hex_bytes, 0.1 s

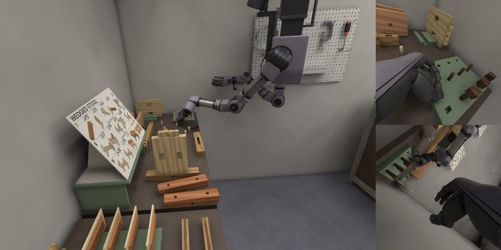R 199 346 1620, -88 -6 47, -48 4 -88, 36, tips 15 21 124, 23 73 126, 5 73 125, -13 73 122, -33 73 109. L -64 574 1465, 27 65 71, 96 -13 -24, 0, tips 16 -35 108, 22 -54 109, 5 -44 68, -11 -40 60, -27 -38 54. Base. Camera 1416, -2 40 91, 100 5 0

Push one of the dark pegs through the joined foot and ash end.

87981A8087E47F27FC9F580080080080080080080080080080080080080080080083A80A7CD800800800FEB8008008008008008008008007F48007FA7F4800800800800800800
